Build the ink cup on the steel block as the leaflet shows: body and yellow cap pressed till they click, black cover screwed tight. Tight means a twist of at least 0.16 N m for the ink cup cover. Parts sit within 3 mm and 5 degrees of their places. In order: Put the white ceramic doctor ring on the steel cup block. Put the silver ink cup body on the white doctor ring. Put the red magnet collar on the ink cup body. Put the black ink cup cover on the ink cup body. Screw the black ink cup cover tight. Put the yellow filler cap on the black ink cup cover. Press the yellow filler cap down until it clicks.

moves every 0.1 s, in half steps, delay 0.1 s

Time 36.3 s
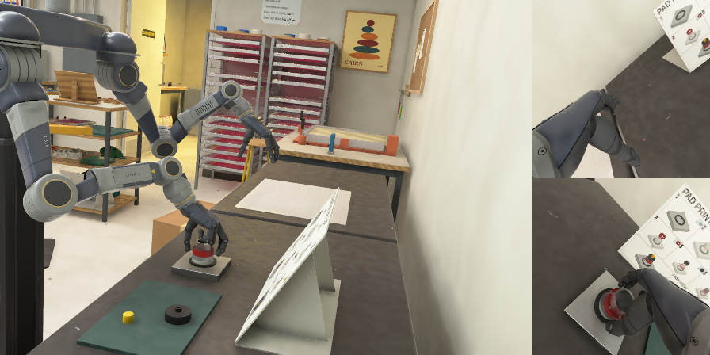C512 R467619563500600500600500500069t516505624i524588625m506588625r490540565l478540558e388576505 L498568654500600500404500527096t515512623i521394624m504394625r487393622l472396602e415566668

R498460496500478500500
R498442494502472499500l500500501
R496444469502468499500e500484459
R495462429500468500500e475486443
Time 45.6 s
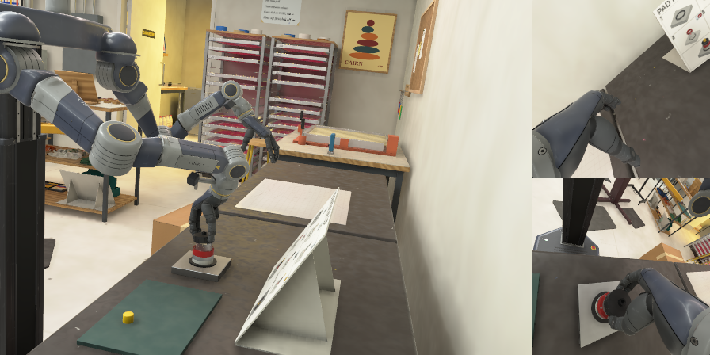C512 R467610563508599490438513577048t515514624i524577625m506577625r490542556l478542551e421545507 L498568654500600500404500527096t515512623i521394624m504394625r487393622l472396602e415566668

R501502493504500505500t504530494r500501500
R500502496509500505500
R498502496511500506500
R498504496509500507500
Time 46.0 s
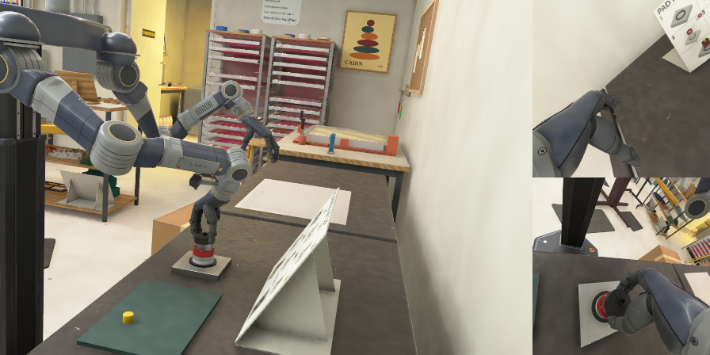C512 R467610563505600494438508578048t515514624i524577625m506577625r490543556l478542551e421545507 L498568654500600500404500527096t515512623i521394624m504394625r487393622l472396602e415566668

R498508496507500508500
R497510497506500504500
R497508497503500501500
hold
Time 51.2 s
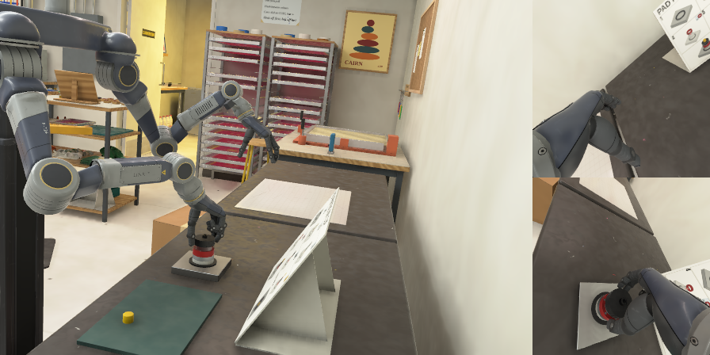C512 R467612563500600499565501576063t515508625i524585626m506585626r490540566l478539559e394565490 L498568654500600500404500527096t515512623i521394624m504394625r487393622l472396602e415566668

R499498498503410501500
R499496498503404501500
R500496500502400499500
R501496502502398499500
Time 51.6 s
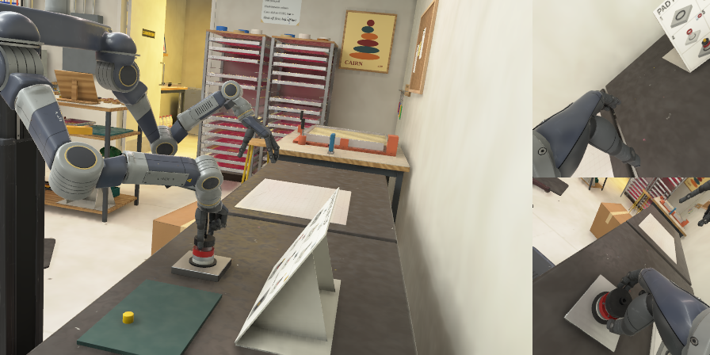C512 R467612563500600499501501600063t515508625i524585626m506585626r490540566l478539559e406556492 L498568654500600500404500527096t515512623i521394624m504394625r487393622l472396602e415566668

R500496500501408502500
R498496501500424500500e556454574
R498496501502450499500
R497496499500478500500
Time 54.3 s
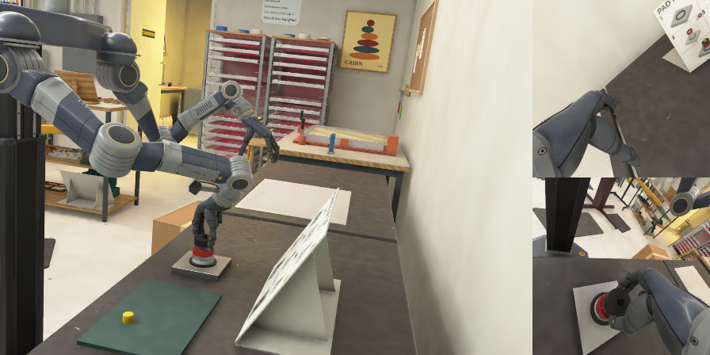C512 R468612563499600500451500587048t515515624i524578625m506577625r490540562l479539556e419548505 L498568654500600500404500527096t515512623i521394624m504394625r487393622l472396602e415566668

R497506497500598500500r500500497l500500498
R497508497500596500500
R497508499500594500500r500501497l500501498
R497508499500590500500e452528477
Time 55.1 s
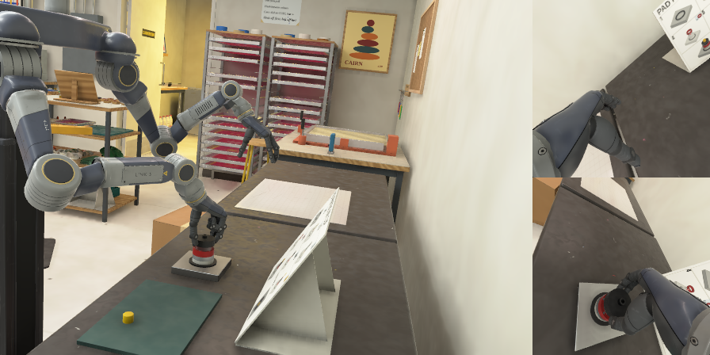C512 R468612563499600501576500565048t514514624i524577625m506577625r490541557l478541552e395564489 L498568654500600500404500527096t515512623i521394624m504394625r487393622l472396602e415566668

R497506499497600499500t504530493r499501499
R497508499498602501500e510524572
R497508499498602501500e534506573
R498506501498604501500e547494578
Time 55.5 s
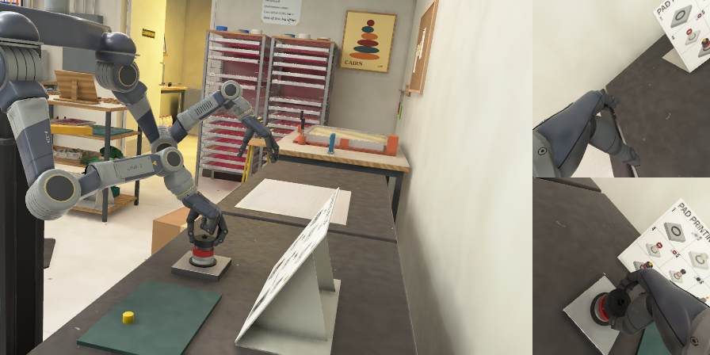C512 R468612563500600501600500498048t514514624i524577625m506576625r490542556l478542551e392573502 L497568654500600500404500527096t515512623i521394624m504394625r487393622l472396602e415566668

R498506501498604501500
R498506501496604502500
R497504499496604502500
R497504499498602501500e548460586
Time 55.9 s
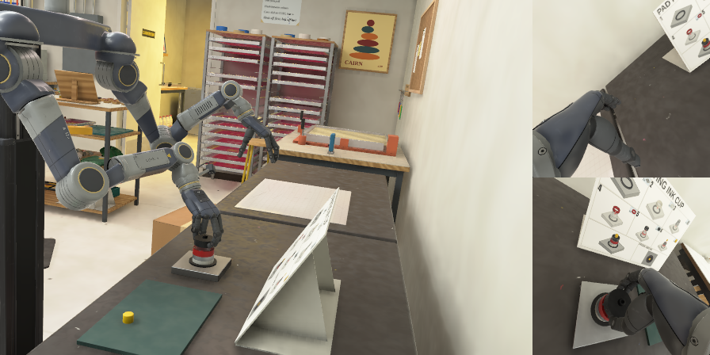C512 R468612563500600501570500428048t514513624i524576625m506576625r490542556l478542551e402570520 L497568654500600500404500527096t515512623i521394624m504394625r487393622l472396602e415566668

R497502499499602503500
R496500500499592503500
R496500500498576501500
R496500502498550501500
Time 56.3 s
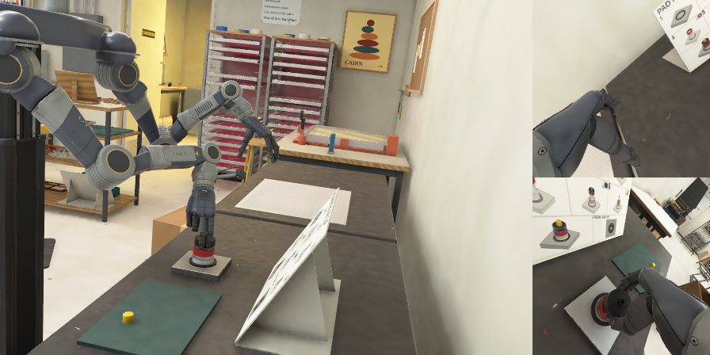C512 R468612563500600500503500400048t513514624i524576625m506576625r490542556l478542551e411562537 L498568654500600500404500527096t515512623i521394624m504394625r487393622l472396602e415566668

hold
R496500500501504502500t506531493i499486498m500486496r500501500
hold
Rt505530494i499487498
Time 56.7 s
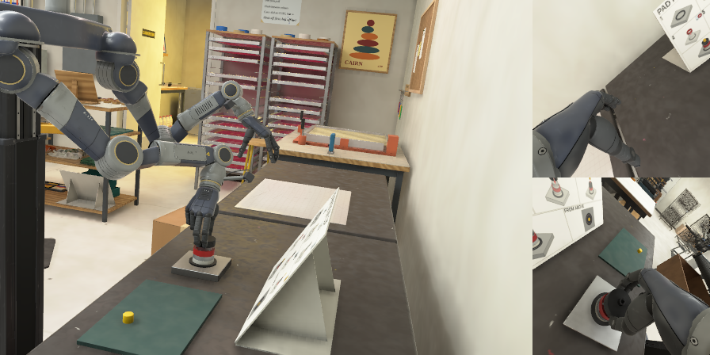C512 R468612563500600500480500402048t514514624i524576625m506576625r490542556l478542551e413558542 L498568654500600500404500527096t515512623i521394624m504394625r487393622l472396602e415566668

Rt501514498i499493499m500493498
R497500499500498500500t499500500i499500500m499500500r500499500
R497500499500494500500t499498500i500501500m500501500
R496500500500488500500t499497500i500503500m500503500
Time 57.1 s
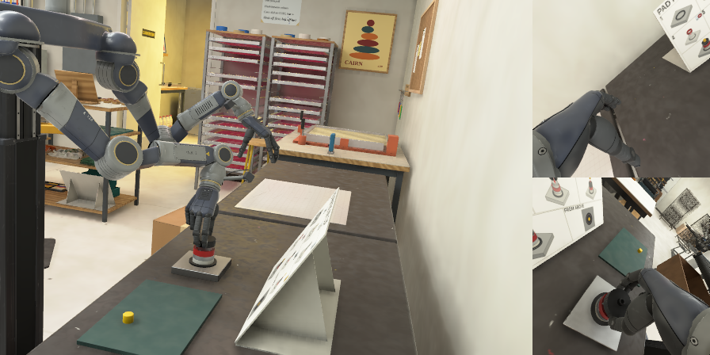C512 R468612563500600500481500402050t515512624i524578625m505577625r490542556l478542551e413558542 L498568654500600500404500527096t515512623i521394624m504394625r487393622l472396602e415566668

R497500499500470500500t500497500i500503500m501504500
R498500501500446500500t500494500i500507500m500508500r500499502l500499502
R497500499500424500500t501496500m500507500r500497503e479536444
R497500499500410500500t501499500i500504500m500504500r500499506l501498505
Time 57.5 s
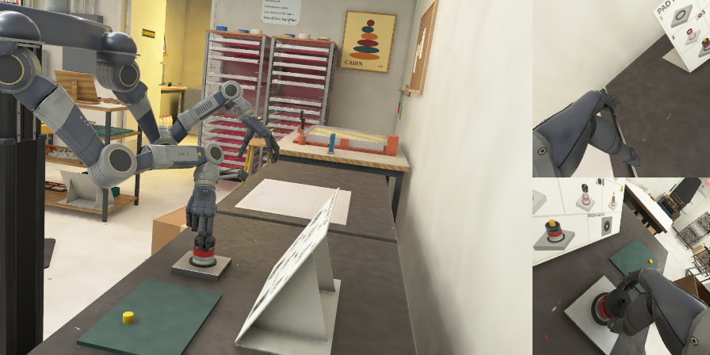C512 R468612564500600500511500401061t514508624i524583626m506584625r490541557l478541552e410562537 L498568654500600500404500527096t515512623i521394624m504394625r487393622l472396602e415566668

R496500500500402500500i500501500l500499503
R496498500500400500500m500499500r500500503e460530417
R497498499500400500500r500500502l501499503
R497500499500398500500r500500502
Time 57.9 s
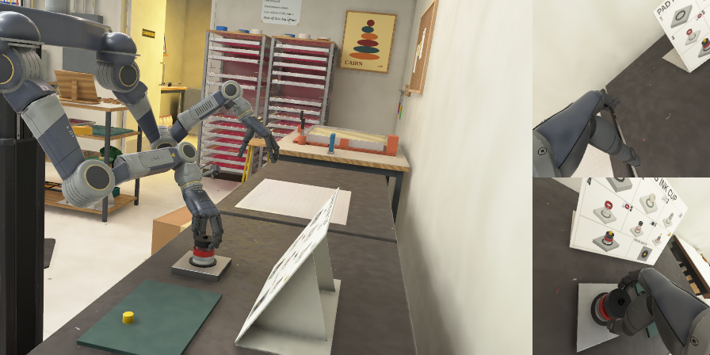C512 R468612563500600500576500434063t515508624i524585626m506586625r490540562l478540556e403570520 L498568654500600500404500527096t515512623i521394624m504394625r487393622l472396602e415566668

R497500499500398500500r500500502l501499503e450514425
R497498499500400500500r500500502
R497498499500400500500r500500502e476490430
R497498499502400499500l500500501
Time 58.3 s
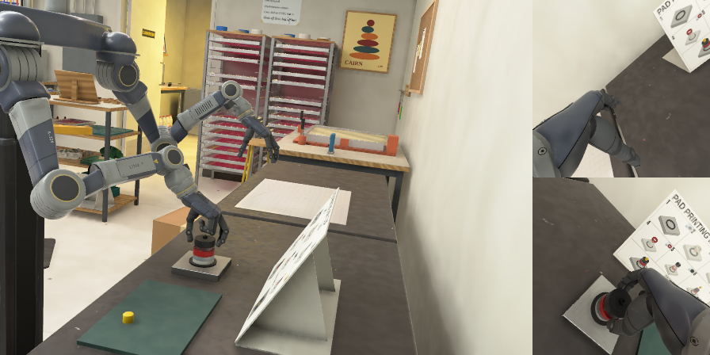C512 R468612564500600499600500505063t515508624i524585626m506585625r490540565l479539559e392573504 L498568654500600500404500527096t515512623i521394624m504394625r487393622l472396602e415566668

R500498496502404499500
R500500496501408502500
R500500496501410502500
R500498496501412502500
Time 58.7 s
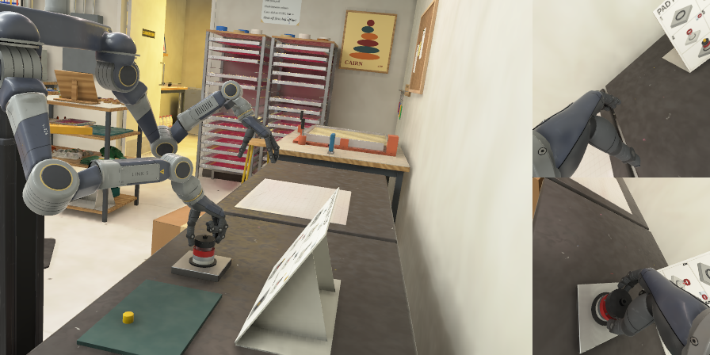C512 R467612564500600499571501570063t515508624i524585626m506585625r490540566l479539560e394566491 L498568654500600500404500527096t515512623i521394624m504394625r487393622l472396602e415566668

R501496497501412502500
R502496499503410501500
R500496500503406501500
R498496501503402501500
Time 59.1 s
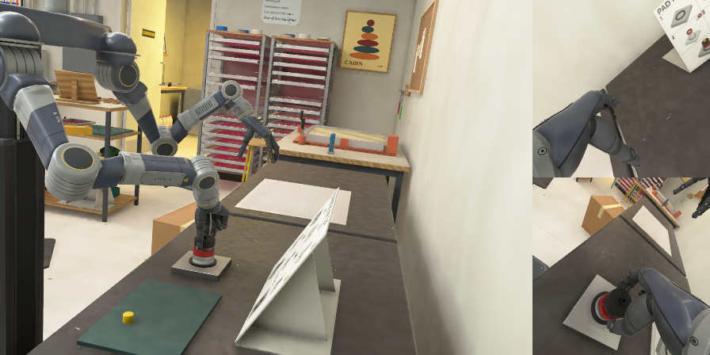C512 R468613563500600499512501599063t515508624i524585626m506585625r490540566l479539560e405557490 L498568654500600500404500527096t515512623i521394624m504394625r487393622l472396602e415566668

R498496501502402499500e574450576
R498496501502414499500
R500496500500432500500
R497498499500462500500
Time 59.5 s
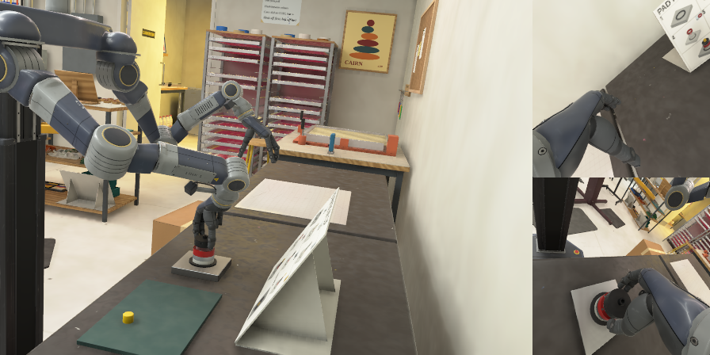C512 R468612564500600500447500585063t515508624i524585626m506585625r490540566l479539560e419547505 L498568654500600500404500527096t515512623i521394624m504394625r487393622l472396602e415566668

R497498499500486500500
hold
hold
Rt500504500i500497500m500497500
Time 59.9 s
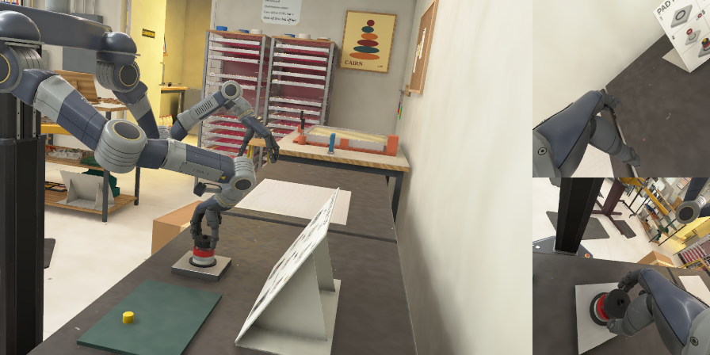C512 R468612564499600500437499578063t515508624i524585626m506585625r490540566l479539560e422545511 L498568654500600500404500527096t515512623i521394624m504394625r487393622l472396602e415566668

Rt500506500i500495500m500495500
hold
Rt500505500i500495500m500495500
Rt500499500i500495500m500495500
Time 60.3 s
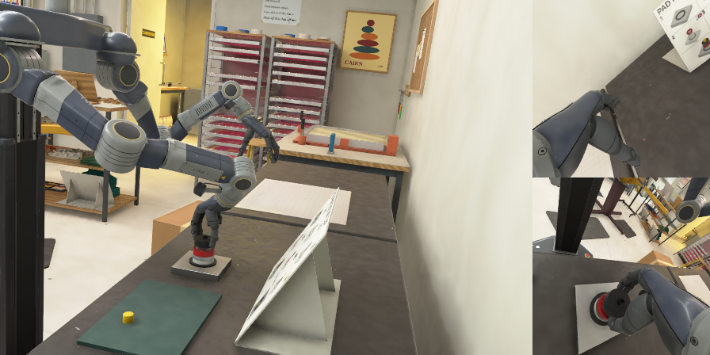C512 R468612564500600500438500578054t515512624i524581626m506581625r490540566l479539560e422545511 L498568654500600500404500527096t515512623i521394624m504394625r487393622l472396602e415566668

Rt500499500i500495500m500495500
Rt500504500i500498500m500498500
R497498497t501517498i499495499m500495498r500500498l500501498
Rt502528495i499490498m500490497r500500497l501500497
Rt502530494i499486498m500487496l501500497
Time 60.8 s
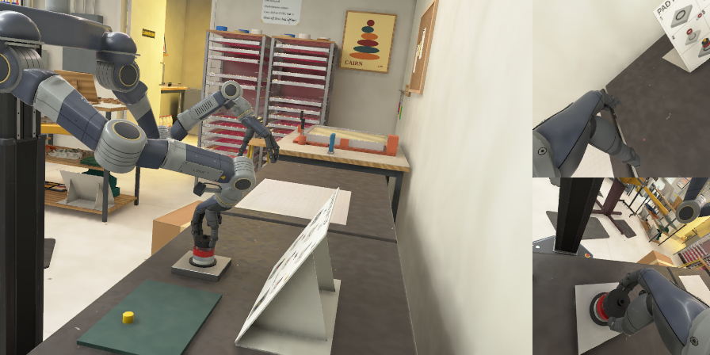C512 R468612564500600500438500578050t515513624i524578626m506578626r490540566l479539559e422545511 L498568654500600500404500527096t515512623i521394624m504394625r487393622l472396602e415566668

R497498499500504500500t502530493i499484497m500485496r500500497l501501497
R496500500499528498500i498484497m500484496r500500497l501500497
R496502500499558498500l500500498e465528436
R497504497500582500500r500500497l500500498
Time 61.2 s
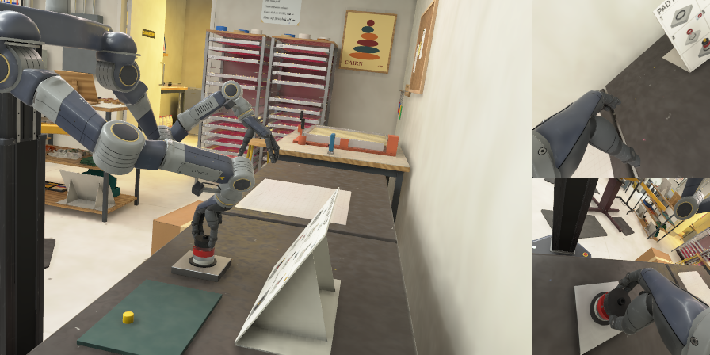C512 R468612564500600500445500583048t515515624i525577625m506578625r490540562l479540555e421546508 L498568654500600500404500527096t515512623i521394624m504394625r487393622l472396602e415566668

R498506496500596500500
R498508496500598500500t503530493r500501497l500501498e432542435
R497508497500596500500e438532448
R497508497500592500500
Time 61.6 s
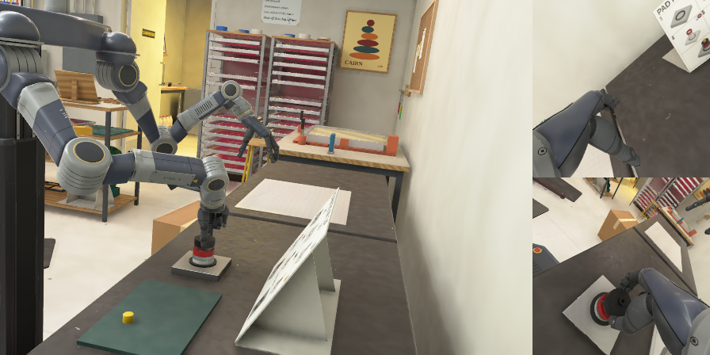C512 R468612564500600500509500600048t515515624i524577625m506578625r490540559l479540553e408555492 L497568654500600500404500527096t515512623i521394624m504394625r487393622l472396602e415566668

R497508497500586500500r500501498l500501499
R495508498500584500500
R496508500498586501500
R497508499498588501500t504530493r499501499l500501499
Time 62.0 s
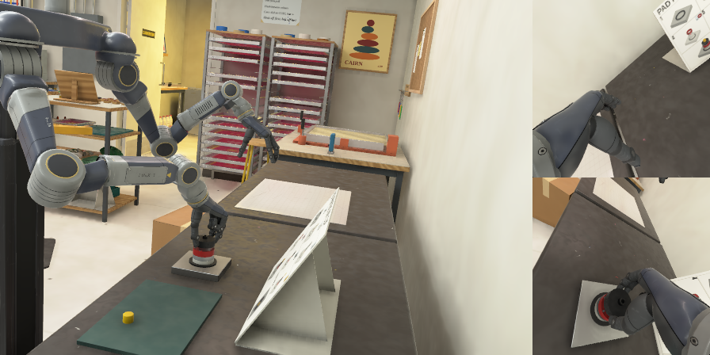C512 R468612564500600501568500573048t514515624i524577625m506578625r490541557l478541552e397561487 L498568654500600500404500527096t515512623i521394624m504394625r487393622l472396602e415566668

R497508499498594501500
R497508499498600501500
R497508499498604501500e516524576
R497508499498604501500e537506576
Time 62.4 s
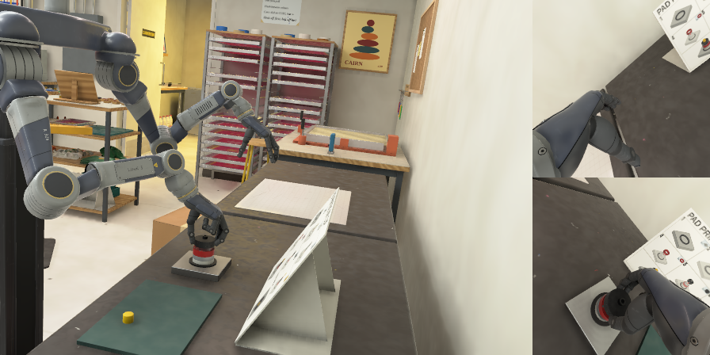C512 R468612563500600501599500512048t515515624i524577625m506577625r490542556l478542551e392572499 L497568654500600500404500527096t515512623i521394624m504394625r487393622l472396602e415566668

R497508499496604502500e548492582
R497506499496604502500e553482587
R497506499498604501500
R497504499498604501500
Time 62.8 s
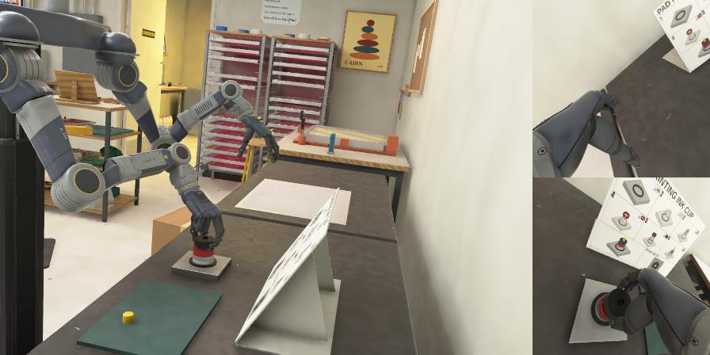C512 R468613563500600501579501438048t514515624i524577625m506577625r490542556l478542551e401571516 L498568654500600500404500527096t515512623i521394624m504394625r487393622l472396602e415566668

R497504499498604501500
R497502499499600503500
R496500500499586503500
R496500502499568503500
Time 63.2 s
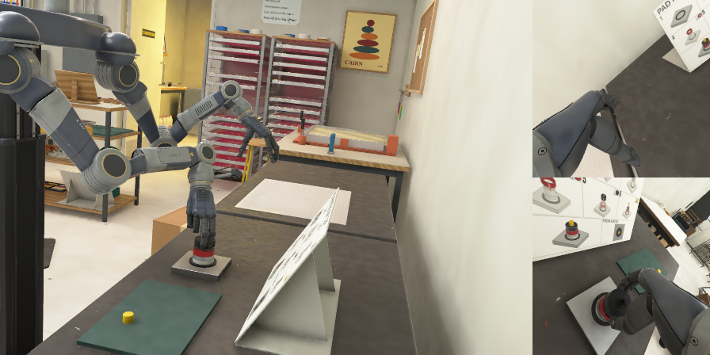C512 R468613563501600501514501401048t514515624i524577625m506577625r490542556l478542551e410564534 L498568654500600500404500527096t515512623i521394624m504394625r487393622l472396602e415566668

R496500502498540501500t506530493m500485496r500501500
R496500500500516500500
hold
hold
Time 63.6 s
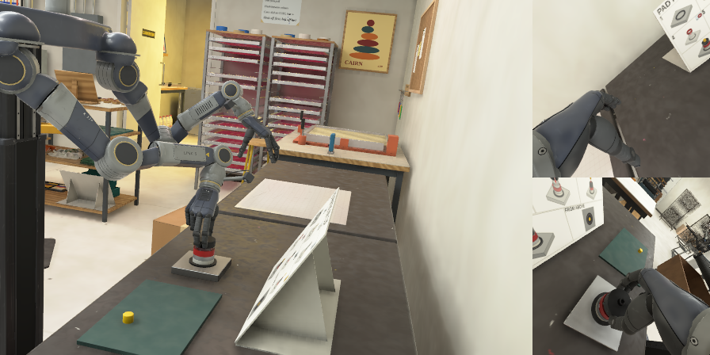C512 R468612563501600500480500402048t515515624i524577625m506577625r490543556l478542551e413558542 L498568654500600500404500527096t515512623i521394624m504394625r487393622l472396602e415566668

R498500501499498503500t503525495i499488498m500488497
R498500501499496503500t501510499i500495500m500495499
R496500500500492500500t500499500i500501500m500501500e503500492
R496502500500484500500t500498500i500502500m500502500
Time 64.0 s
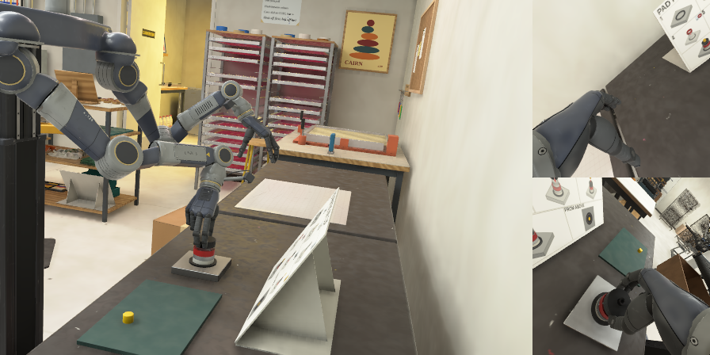C512 R468612563500600500481500402048t516514624i524578625m506578625r490543556l478542551e413558542 L498568654500600500404500527096t515512623i521394624m504394625r487393622l472396602e415566668

R497502499501460502500t500497500i500503500m500503500
R497500499501436502500t500496500i500503500m500503500
R497498499500416500500t500494500i500506500m500506500r500499502l500500502
R496498500500404500500t500496500i500504500r500498506l501498505
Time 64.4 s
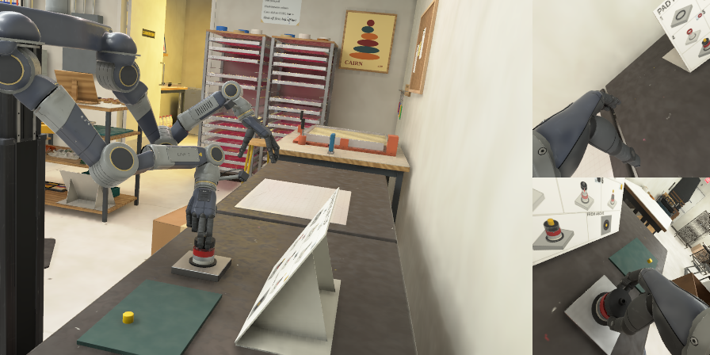C512 R468613563500600500510500400055t516511624i524581625m506581625r490543556l478542551e411562535 L498568654500600500404500527096t515512623i521394624m504394625r487393622l472396602e415566668

R495500498500400500500m501503500r500499504l501497505e462534416
R497500499500400500500t499500500r500499503l500499504
R497500499500400500500r500498503l500500503
R497498499500400500500r500498504l500500502e452518420
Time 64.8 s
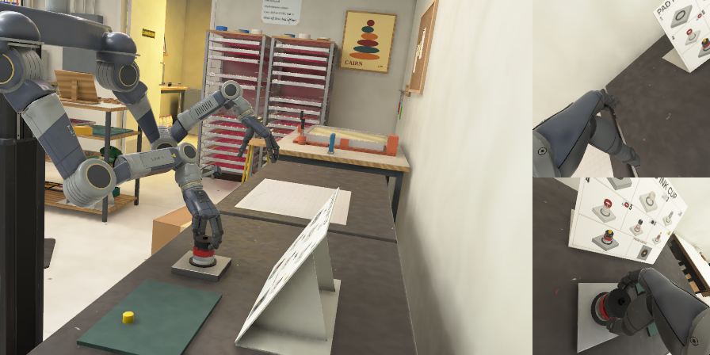C512 R468613563499600500574500433063t515507624i524585625m506586625r490541561l478540556e402570518 L498568654500600500404500527096t515512623i521394624m504394625r487393622l472396602e415566668

R496498500502400499500t500501500
R497500499502400499500l501500501e463496426
R497498499500398500500r500501501
R499498498500400500500r500501501
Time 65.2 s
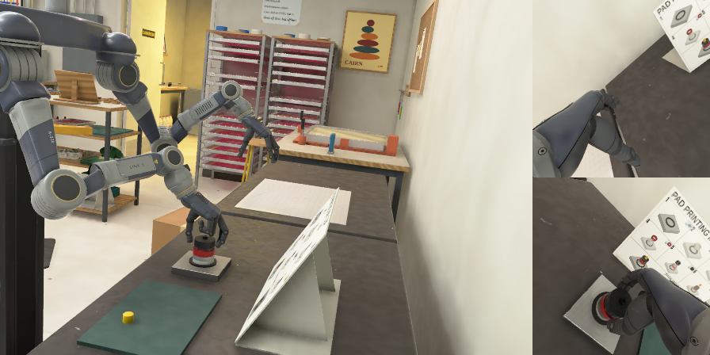C512 R468613564500600500600500503062t515508624i524585625m507586625r490539565l478540558e392572502 L498568654500600500404500527096t515512623i521394624m504394625r487393622l472396602e415566668

R499500498502406499500r500501501l500499501e524450436
R500500496503410501500
R501498493501414502500
R502496495501416502500
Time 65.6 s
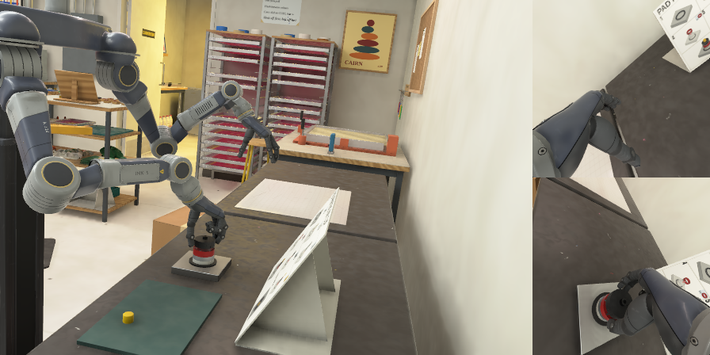C512 R467613564500600499572501569062t515508624i524585625m507586625r490540566l478539559e396563488 L498568654500600500404500527096t515512623i521394624m504394625r487393622l472396602e415566668

R501498497501414502500
R500496500503408501500
R500494500503404501500
R498496501502402499500
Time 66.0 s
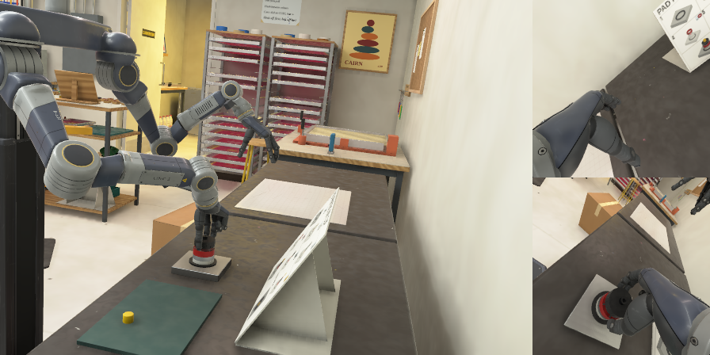C512 R468613563500600499515501599062t515508624i524585625m507586625r490540566l478539559e407554490 L498568654500600500404500527096t515512623i521394624m504394625r487393622l472396602e415566668

R498498501502406499500
R498496501500420500500
R498496501500440500500
R497498499500468500500
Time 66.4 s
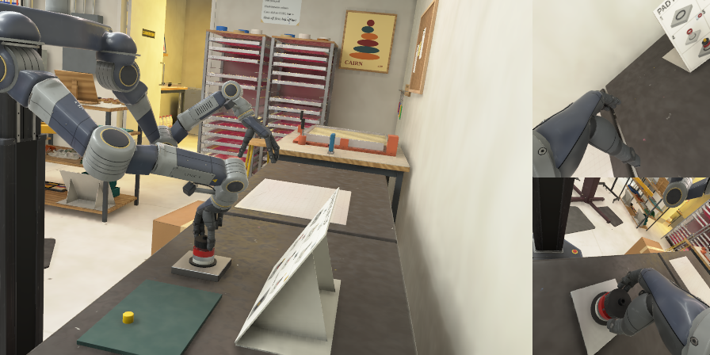C512 R468613563500600500449500586062t515508624i524585625m507586625r490540566l478539559e420547506 L498568654500600500404500527096t515512623i521394624m504394625r487393622l472396602e415566668

hold
hold
R497498499
Rt500505500i500495500m500495500
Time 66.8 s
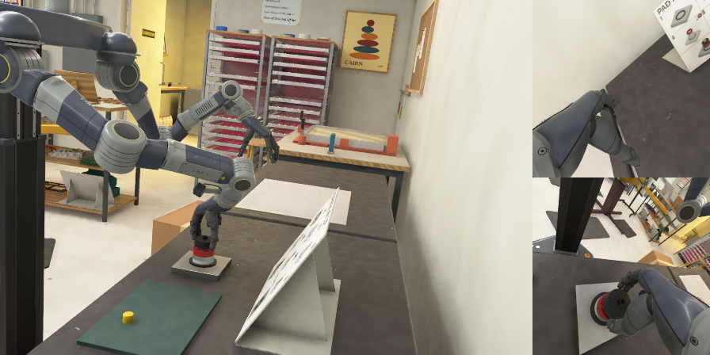C512 R468613563500600500438500578062t515508624i524585625m507586625r490540566l478539559e422545511 L498568654500600500404500527096t515512623i521394624m504394625r487393622l472396602e415566668

hold
Ri500495500m500495500
Rt500504500i500495500m500495500
Rt500499500i500495500m500495500
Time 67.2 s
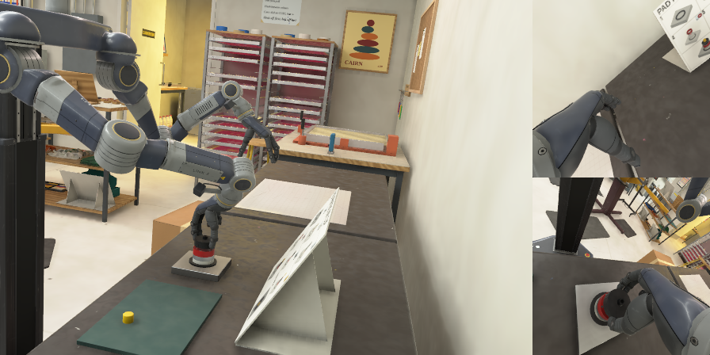C512 R468612564500600500438500578054t515512624i524580625m507581625r490540566l478539559e422545511 L498568654500600500404500527096t515512623i521394624m504394625r487393622l472396602e415566668

Ri500495500m500495500
Rt500507499i499497499m500497499
Rt501520497i499493499m499494498r500500498l501500498
Rt502530494i498488498m499489497r500500497
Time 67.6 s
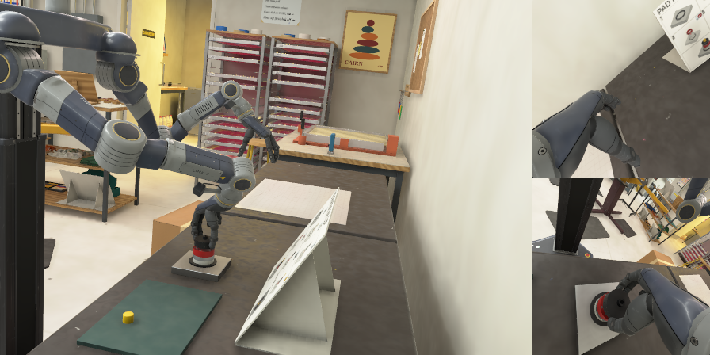C512 R468612564500600500438500578051t515511624i524577625m507577625r490540566l478539559e422545511 L498568654500600500404500527096t515512623i521394624m504394625r487393622l472396602e415566668

Rt502530494i499486498m499488497l501501497
R497498499500508500500t503530493i498484497m500485496r500500497
R497500499500536500500t503529494r500500497l501500498e479514459
R497504499499566498500l500500498
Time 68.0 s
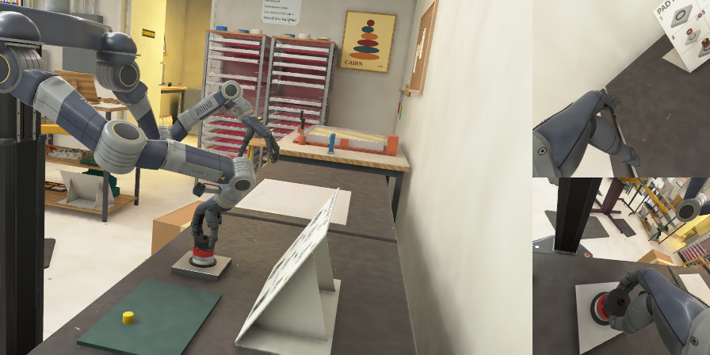C512 R468613564499600500440500580048t515515624i524578625m506577625r490540563l479540556e422545510 L498568654500600500404500527096t515512623i521394624m504394625r487393622l472396602e415566668

R497506497499588498500r500500497l500500498e443540418
R498506494500598500500
R498508494500600500500r500501497l500501498
R497510497500598500500e428550462
